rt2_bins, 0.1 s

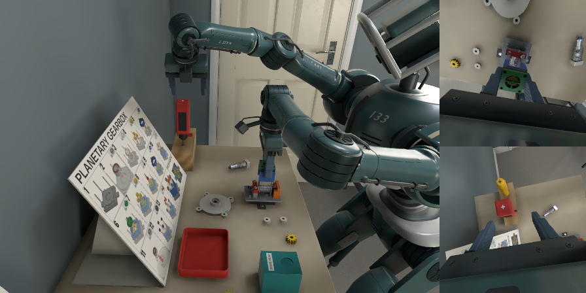R 577 -170 276, -4 -50 -87, -100 7 1, 74. L 362 -6 103, 0 0 -100, -10 -100 -1, 41. Base. Camera 577 743 576, -9 -88 -47, -100 9 3

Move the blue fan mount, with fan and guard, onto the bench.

0 128 128 128 128 128 128 83 132 134 132 128 128 128 165 128 128 128
